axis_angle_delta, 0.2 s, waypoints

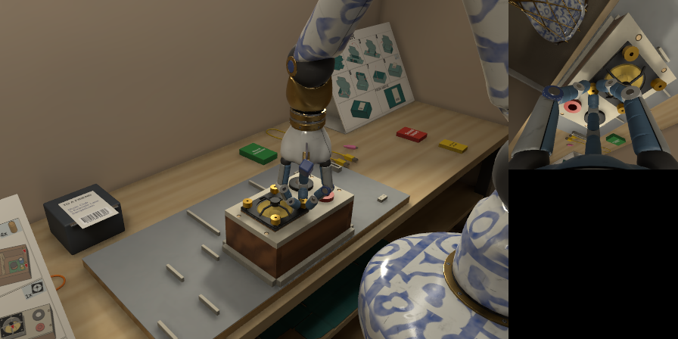R 405 14 140, 0 -1 -100, 98 19 -1, 12, tips 0 -14 146, 12 7 147, -12 7 146. Base. Camera -30 545 584, 64 -60 -49, -68 -73 0

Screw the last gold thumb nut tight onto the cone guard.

position: 0.0 0.0 0.0; rotation: 0.00 -0.01 -1.00 48.6; gripper: 0.0; thumb: 0.0 1.1 -0.5; index: -1.5 -0.6 -0.8; middle: 1.2 -0.8 -0.7
base: 0.0 0.0 0.0
